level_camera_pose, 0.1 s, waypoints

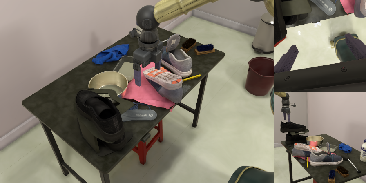R 25 598 717, 0 100 0, 63 0 77, 106. Camera 916, -2 69 72, 100 3 0
R506649429500600500563500577106

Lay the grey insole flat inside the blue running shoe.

R507652430500600500563500577098
